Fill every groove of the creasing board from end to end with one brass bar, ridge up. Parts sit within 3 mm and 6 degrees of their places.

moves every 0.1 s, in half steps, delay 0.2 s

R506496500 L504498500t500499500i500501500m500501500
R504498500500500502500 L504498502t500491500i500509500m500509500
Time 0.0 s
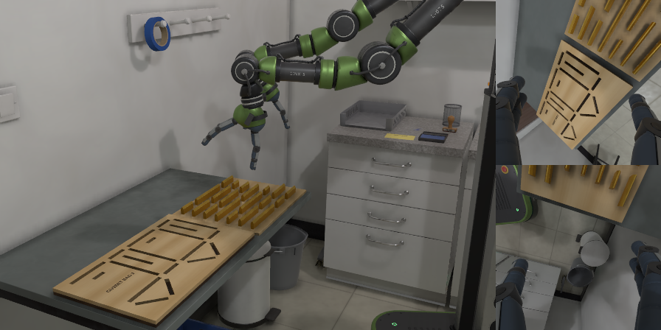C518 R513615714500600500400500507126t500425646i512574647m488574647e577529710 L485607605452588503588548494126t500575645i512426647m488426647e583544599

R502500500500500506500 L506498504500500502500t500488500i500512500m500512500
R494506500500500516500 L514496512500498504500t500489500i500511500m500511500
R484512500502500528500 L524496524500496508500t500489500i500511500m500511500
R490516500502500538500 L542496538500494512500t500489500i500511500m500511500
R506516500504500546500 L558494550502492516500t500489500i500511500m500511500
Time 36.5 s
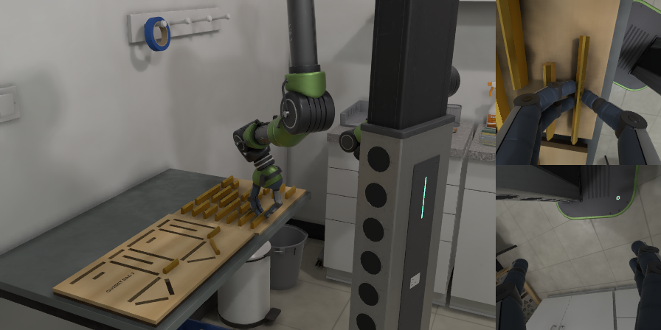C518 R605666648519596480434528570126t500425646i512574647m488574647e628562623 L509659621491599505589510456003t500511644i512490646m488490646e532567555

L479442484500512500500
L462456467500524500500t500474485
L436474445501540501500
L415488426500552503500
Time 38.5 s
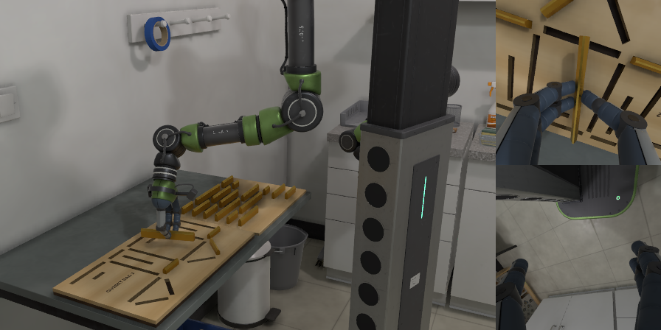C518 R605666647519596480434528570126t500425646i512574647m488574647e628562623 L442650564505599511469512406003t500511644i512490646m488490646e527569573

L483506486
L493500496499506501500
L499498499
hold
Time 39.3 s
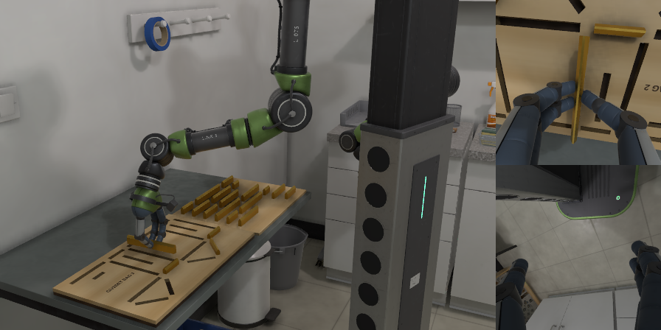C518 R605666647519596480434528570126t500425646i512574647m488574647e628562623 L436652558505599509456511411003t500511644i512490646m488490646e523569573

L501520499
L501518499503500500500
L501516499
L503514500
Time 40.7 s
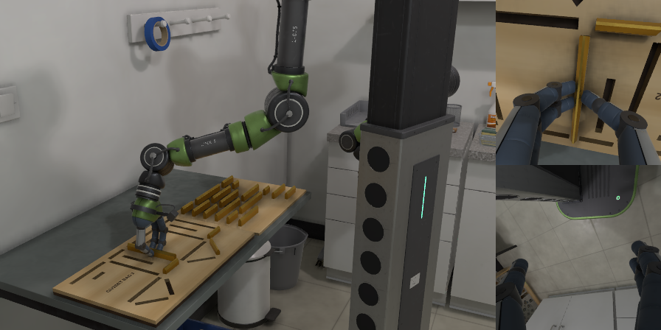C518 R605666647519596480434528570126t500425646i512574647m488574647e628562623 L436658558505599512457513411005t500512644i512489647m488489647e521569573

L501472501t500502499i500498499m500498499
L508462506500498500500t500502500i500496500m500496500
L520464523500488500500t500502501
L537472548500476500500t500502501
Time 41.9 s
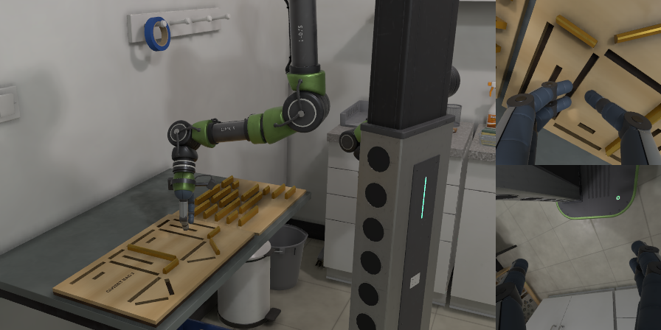C518 R605666648519596480434528570126t500425646i512574647m488574647e628562623 L459651591498599511510512401015t500517645i512484647m488484647e534568569

L600500634501432499500
L600500634503432497500
L600500634503432497500
L599500636504432499500
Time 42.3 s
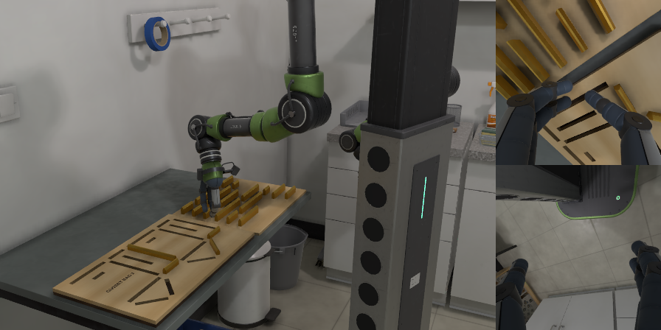C518 R605666648519596480434528570126t500425646i512574647m488574647e628562623 L474651612493599510546512412015t500517645i512484647m488484647e531568567

L599500636501432496500
L597500632501434493500
L586502617501440493500
L573506599500450494500
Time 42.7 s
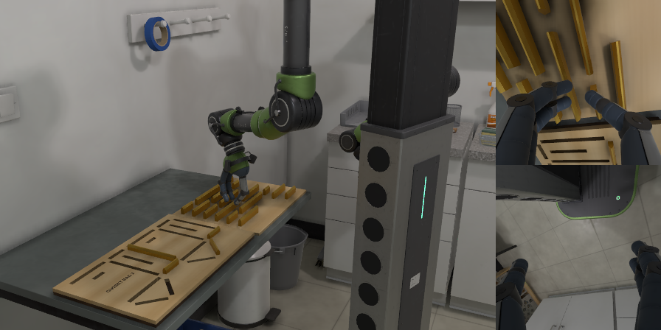C518 R605666648519596480434528570126t500425646i512574647m488574647e628562623 L489651634489599507575512435015t500517645i512484647m488484647e525569571

L552508569501464496500
L532506544501476496500
L514504523
hold
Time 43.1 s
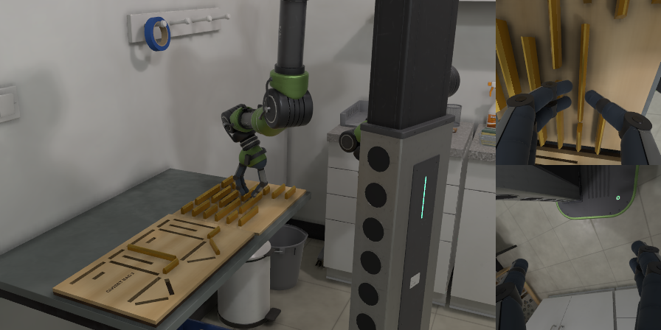C518 R605666648519596480434528570126t500425646i512574647m488574647e628562623 L499652647490599504588511454015t500517645i512484647m488484647e522569577

hold
hold
hold
L501510499
L501522499
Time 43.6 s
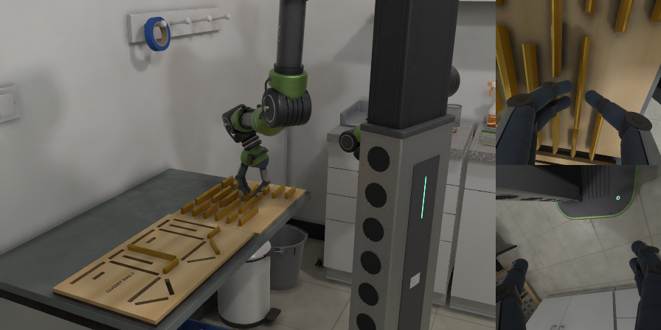C518 R605666648519596480434528570126t500425646i512574647m488574647e628562623 L499652648491599504589510456015t500517645i512484647m488484647e521569578

L501530499
L500534500m500501500
L500528500t500496499i500503499m500504499
L500522500501500501500t500497500i500503500m500504500
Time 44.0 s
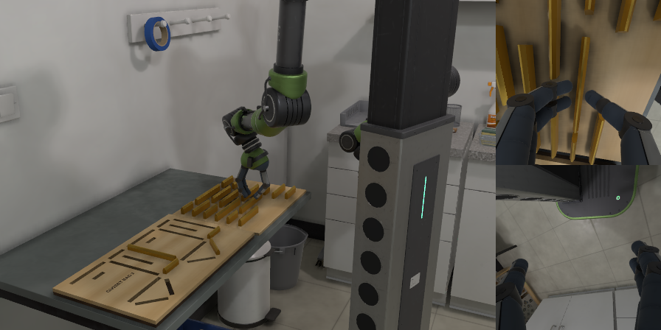C518 R605666648519596480434528570126t500425646i512574647m488574647e628562623 L500656648491599504589510456015t500517645i512484647m488484647e521569579

L501512499t500496500i500504500m500505500
L501506499t500501500i500504500m500504500
Li500504500m500505500
Lt500502500i500504500m500501500
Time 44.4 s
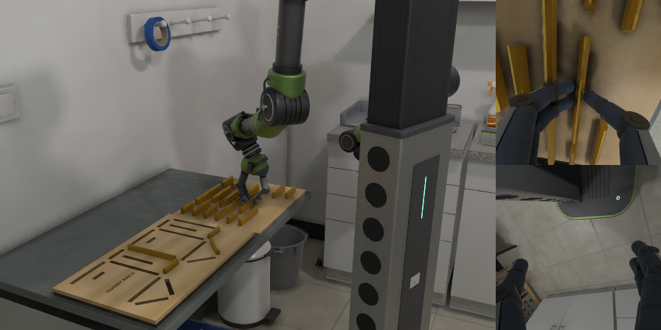C518 R605666648519596480434528570126t500425646i512574647m488574647e628562623 L500659648490599505589511456009t500514645i512487646m488488647e521569580

Li500505500
L501498499i500501500m500502499
L501492499t500489496i500508496m500510496
L501480499t500478490i500516492m500518492
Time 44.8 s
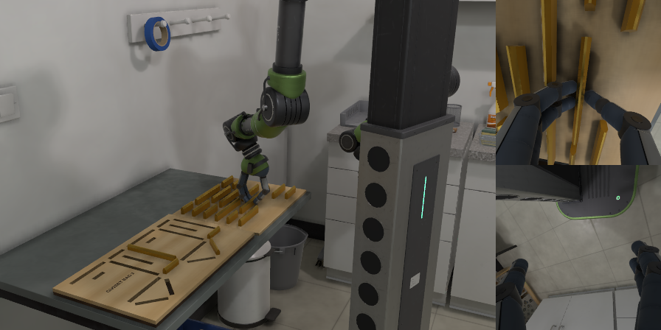C518 R605666648519596480434528570126t500425646i512574647m488574647e628562623 L500659648490599505589511456008t500516645i512491647m488490647e521569580

L500458497t500472484i500521488m500523488
L497440494500504500500
L486440483500512500500i500521489
L475454469500524500500t500475486m500523488
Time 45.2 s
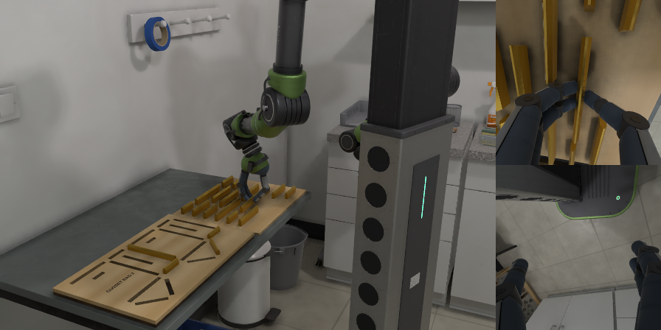C518 R605666648519596480434528570126t500425646i512574647m488574647e628562623 L500656648490599505589511456003t500513644i512492646m488492646e521569578

L458474446503540503500
L443488429503554506500
L434494417506562508500
L429498409504566507500
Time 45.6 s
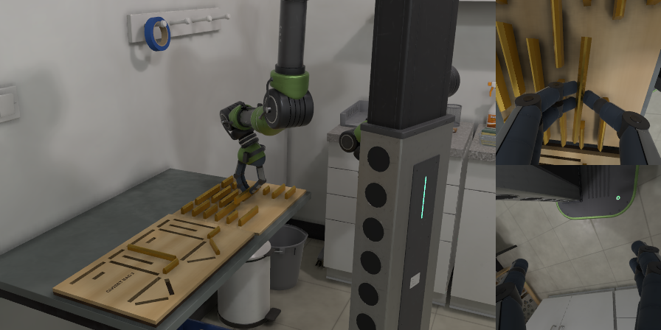C518 R605666648519596480434528570126t500425646i512574647m488574647e628562623 L495649643491599507582512444003t500513644i512492646m488492646e523569573

L428498408501568504500
L428498408497568500500
L428498408493568499500
L427498409490568499500
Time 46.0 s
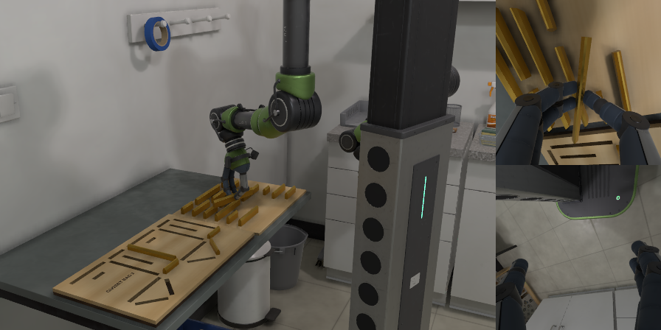C518 R605666648519596480434528570126t500425646i512574647m488574647e628562623 L483649629492599513556516419003t500513644i512492646m488492646e528569568

L427498409492570500500
L427498409493570501500
L428498408496570501500
L428498408497570503500
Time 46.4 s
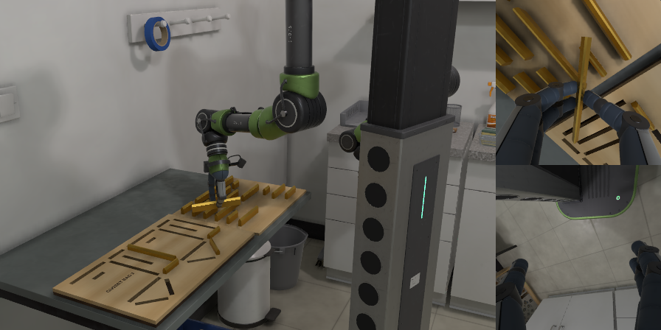C518 R605666648519596480434528570126t500425646i512574647m488574647e628562623 L472649615498599512522512403003t500513644i512492646m488492646e530569568

L427498409497568503500
L428502411497566503500
L435508421497560503500
L446514432497550503500
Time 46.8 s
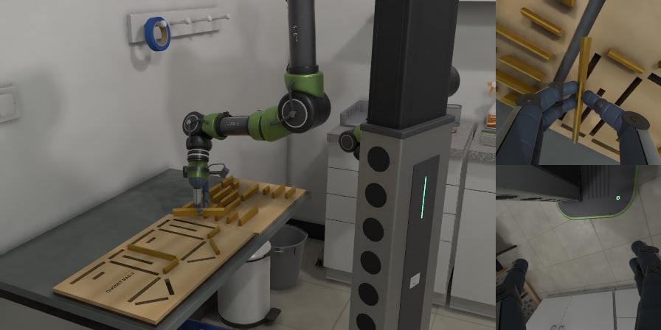C518 R605666648519596480434528570126t500425646i512574647m488574647e628562623 L460649600503599512485512402003t500513644i512492646m488492646e533568568

L462514453497536503500
L477512472500522503500
L489506486500512503500
hold
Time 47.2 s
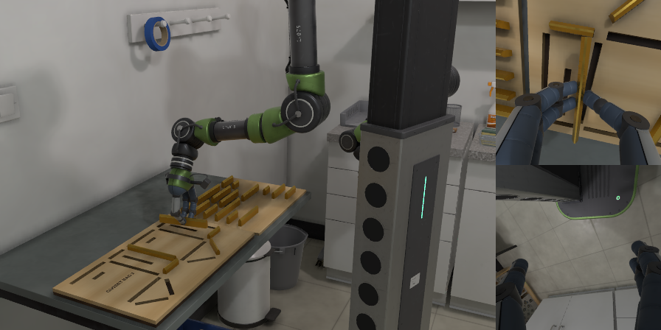C518 R605666648519596480434528570126t500425646i512574647m488574647e628562623 L452651590505599510459511409003t500513644i512492646m488492646e533568570

hold
L500498500
hold
hold
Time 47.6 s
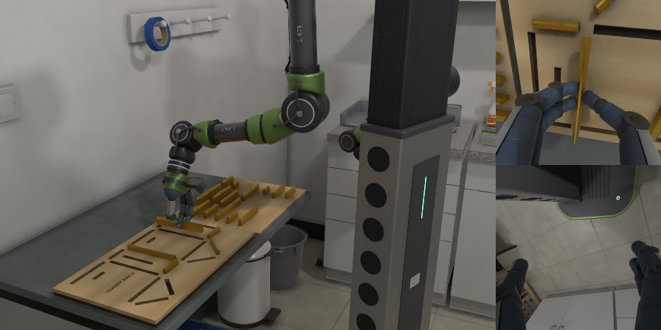C518 R605666648519596480434528570126t500425646i512574647m488574647e628562623 L451652589504599509456510411003t500513644i512492646m488492646e533568570

L501504501501500501500
L503512503
L504518501503500503500m500524487
L501520501
L503520500
L501518501
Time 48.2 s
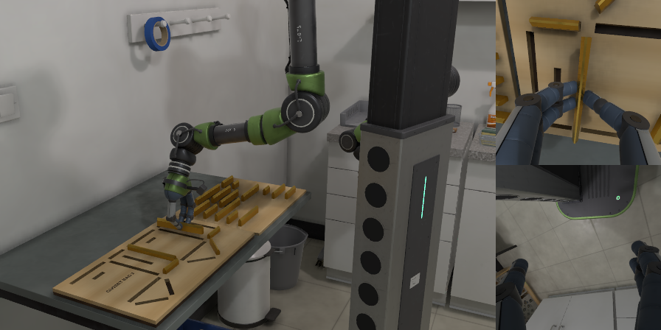C518 R605666648519596480434528570126t500425646i512574647m488574647e628562623 L451654589504599510456511411003t500513644i512492646m488492646e533568570

L500514500
L500510500
hold
hold
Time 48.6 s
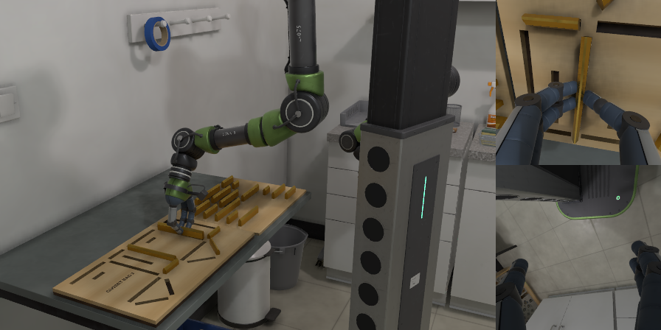C518 R605666648519596480434528570126t500425646i512574647m488574647e628562623 L451657589503599511456511411003t500513644i512492646m488492646e532569570

hold
L500500500t500481491i500516493m500518491
L500498500t500493498i500506498m500507498
L500492500499500499500t500501500i500499500m500499500
L500486500497500497500t500502500i500498500m500498500
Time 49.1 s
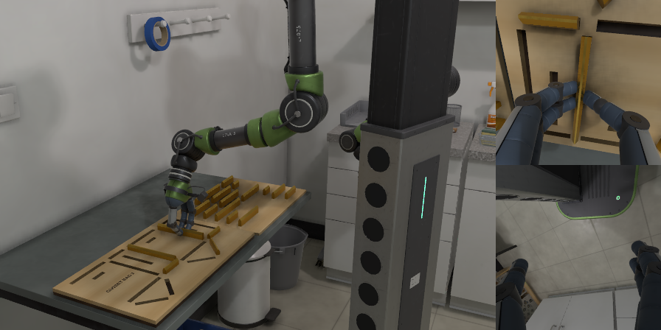C518 R605666648519596480434528570126t500425646i512574647m488574647e628562623 L451658589503599511456511411004t500513644i512492646m488492646e532569570

L501472501t500502499i500498499m500498499
L507462504499498499500
L525464520499488499500t500501500i500495500m500494500
L545472540500476500500t500500501
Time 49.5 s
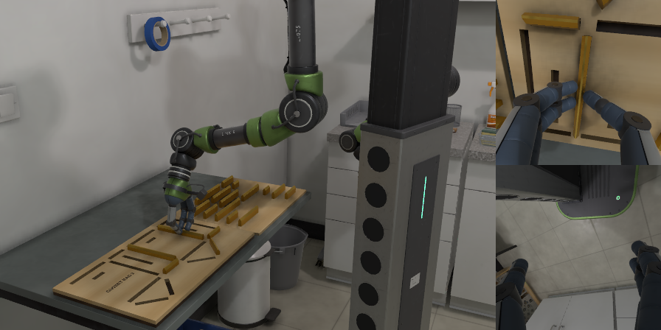C518 R605666648519596480434528570126t500425646i512574647m488574647e628562623 L451655589504599510456511411008t500515644i512490646m488490646e532569570

L575484569501460499500t500501502i500496501
L598492592501448499500t500501501
L612496609501438499500
L620498615500434500500i500499500
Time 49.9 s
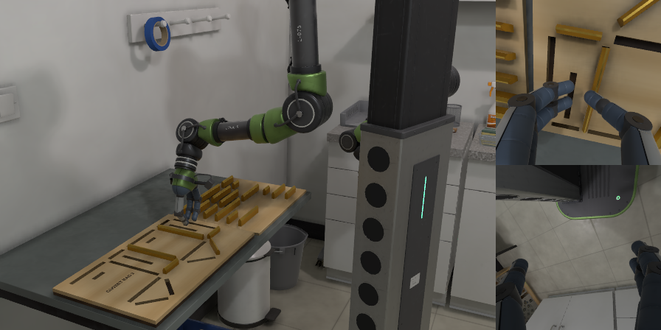C518 R605666648519596480434528570126t500425646i512574647m488574647e628562623 L459651597503599510470511405014t500517645i512485646m488485646e534568567

L623500617500432497500
L624500616500432497500
L626500617503432497500
L626500618507432499500
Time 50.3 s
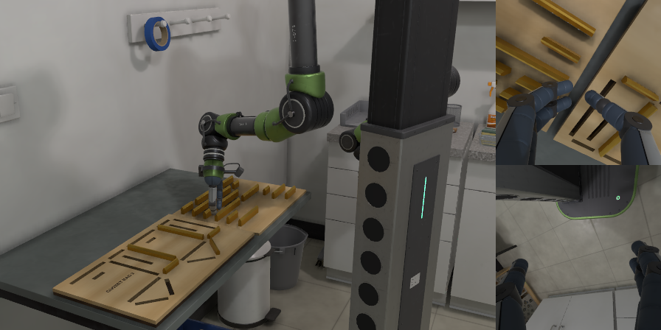C518 R605666648519596480434528570126t500425646i512574647m488574647e628562623 L477651615498599511505511401015t500517645i512484646m488484646e530568565

L626500618503430497500
L626498618500430494500
L627498619497430494500
L626498620500432494500
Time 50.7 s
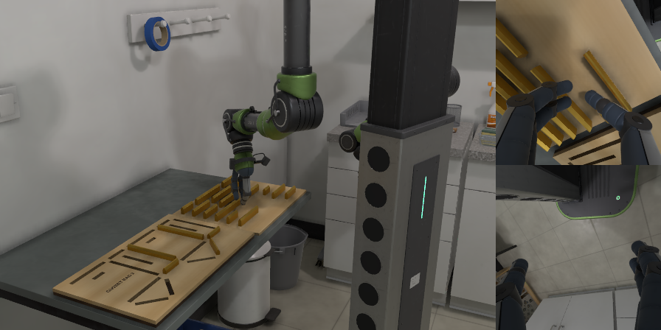C518 R605666648519596480434528570126t500425646i512574647m488574647e628562623 L497651634493599511541513410015t500517645i512484646m488484646e525569569

L626500620501432496500
L622500616501432496500
L610504602501440496500
L592506586501448496500
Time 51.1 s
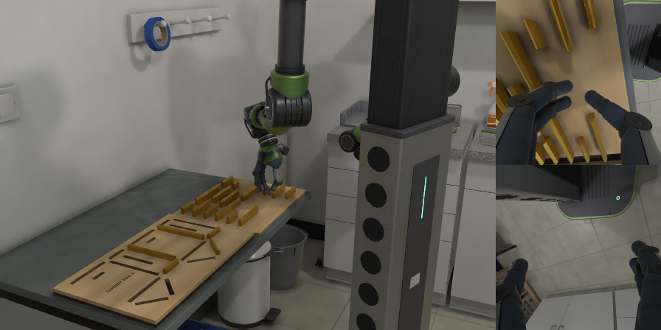C518 R605666648519596480434528570126t500425646i512574647m488574647e628562623 L516651653491599507572512431015t500517645i512484646m488484646e522569582

L565506559501464496500
L541506538503478497500
L520504520501488499500
hold
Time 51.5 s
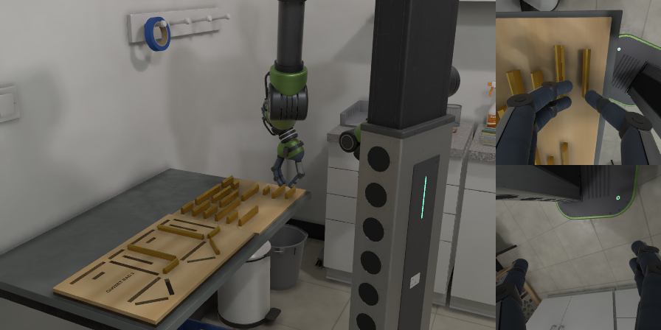C518 R606666648519596480434528570126t500425646i512574647m488574647e628562623 L530652667490599504587511453015t500517645i512484646m488484646e523567591

hold
hold
hold
hold
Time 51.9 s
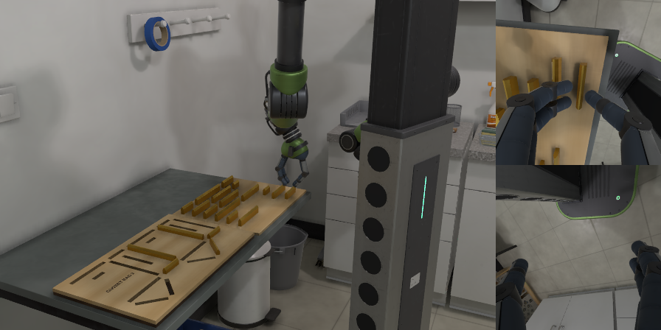C518 R605666648519596480434528570126t500425646i512574647m488574647e628562623 L532652669490599505589511456015t500517645i512484646m488484646e523567592

L500498497
L499500496
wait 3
L500510497
L500520497
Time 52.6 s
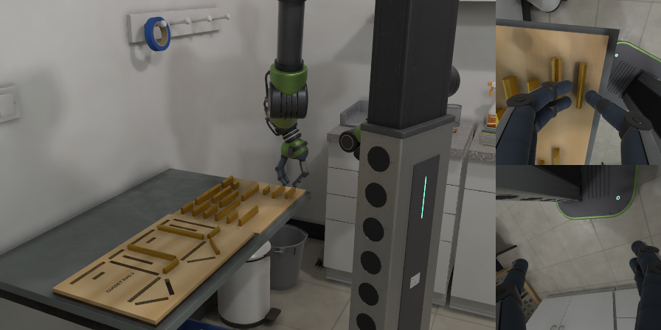C518 R605666648519596480434528570126t500425646i512574647m488574647e628562623 L532652668490599505589511456015t500517645i512484646m488484646e523567592

L500530497
L500534497
L500528497t500495499i500504499m500504499
L500520500t500497500i500503500m500503500
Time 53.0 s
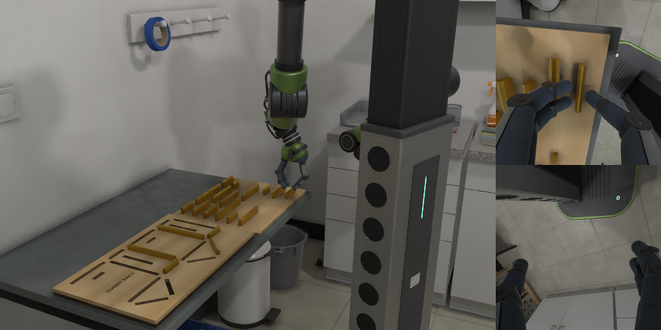C518 R605666648519596480434528570126t500425646i512574647m488574647e628562623 L532656668490599504589511456015t500517645i512484646m488484646e523567593

L500512500t500496500i500504500m500504500
Lt500502501i500504501m500503501
Li500504500m500504500
Li500502500m500505500
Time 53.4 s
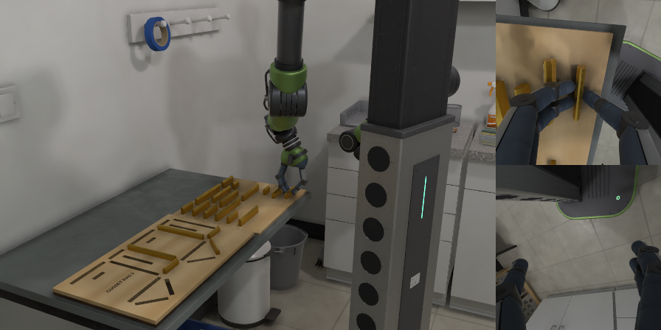C518 R605666648519596480434528570126t500425646i512574647m488574647e628562623 L532659668490599505589511456009t500514645i512488647m488488647e523567595

Li500499500m500505500
L500498497t500497499i500502499m500501499
L500490497t500486494i500510496m500509496
L500480497t500476488i500519491m500516491
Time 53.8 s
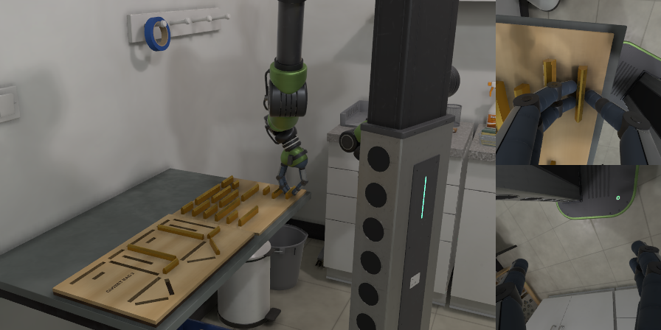C518 R605666648519596480434528570126t500425646i512574647m488574647e628562623 L532659668490599505589511456008t500516646i512489647m488491647e523567595

L499458499t500472484i500523488m500522488
L494442494
L476442482500504500500
L453458462500510500500t500475486
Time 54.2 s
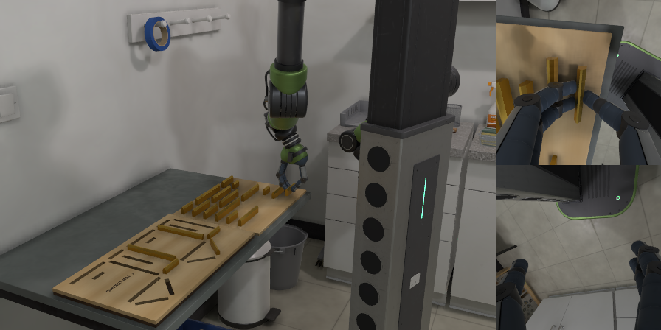C518 R605666648519596480434528570126t500425646i512574647m488574647e628562623 L531654668490599505589511456003t500512644i512491646m488492646e523567592

L424476438500516500500
L401488415500522500500
L387494398500524500500
L384498387500526500500
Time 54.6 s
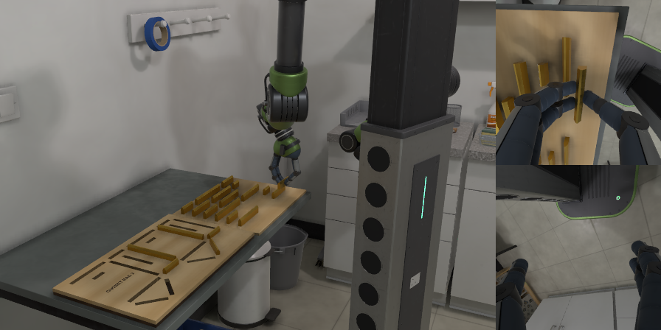C518 R606666648519596480434528570126t500425646i512574647m488574647e628562623 L521649660491599506586510449003t500512644i512491646m488492646e522568583

L386500380500528503500
L390500373501528504500
L397500368503528506500
L403500363504528507500
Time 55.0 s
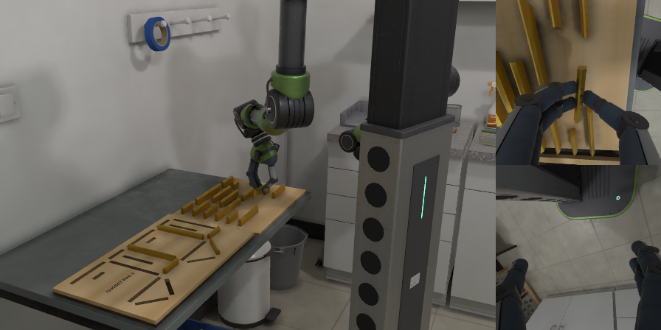C518 R605666648519596480434528570126t500425646i512574647m488574647e628562623 L502649642492599508577511437003t500512644i512491646m488492646e524569571

L410500358503528506500
L415500356500528506500
L422498351496528501500
L428500349492528497500
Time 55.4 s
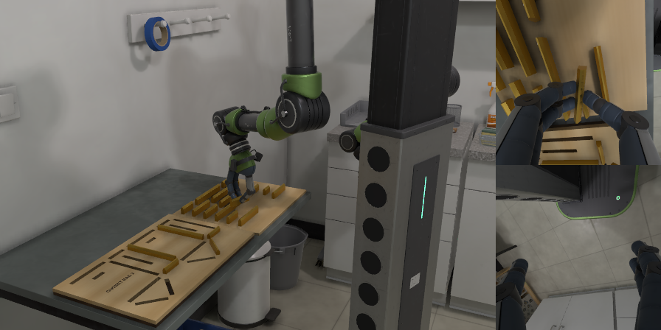C518 R605666648519596480434528570126t500425646i512574647m488574647e628562623 L487649620492599512566515427003t500512644i512491646m488492646e533568562

L435500344492528497500
L442500343493528499500
L449500339496528501500
L458500336496528501500
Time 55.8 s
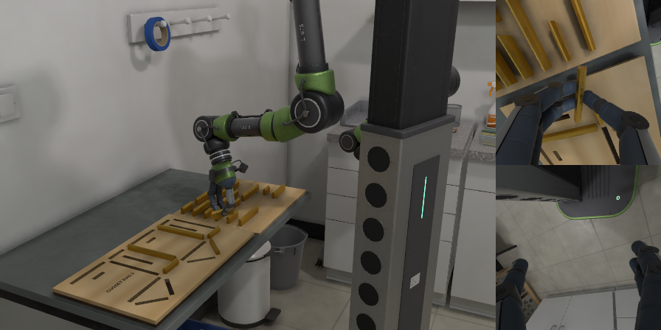C518 R605666648519596480434528570126t500425646i512574647m488574647e628562623 L476649595495599511555512417003t500512644i512491646m488492646e541567563

L465500335496528501500
L472502339496528501500
L480508356496524501500
L486516378496520501500
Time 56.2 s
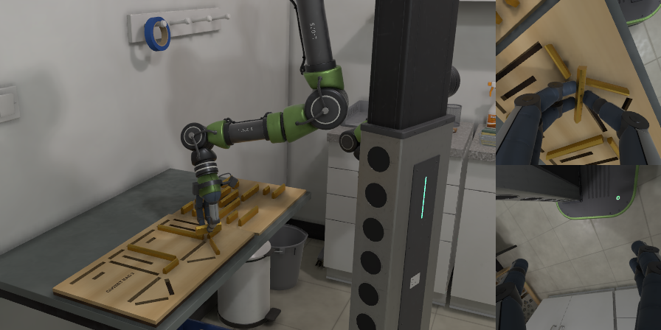C518 R605666647519596480434528570126t500425646i512574647m488574647e628562623 L469649570496599511542512410003t500512644i512491646m488492646e546566571

L492516415496514501500
L494514446497510503500
L496508473
hold
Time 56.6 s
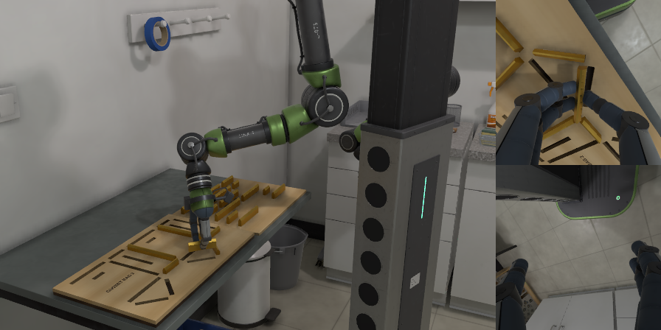C518 R605666647519596480434528570126t500425646i512574647m488574647e628562623 L468651554497599511533511406003t500512644i512491646m488492646e544567576

hold
Lt500476487i500523488m500522488
hold
hold
hold
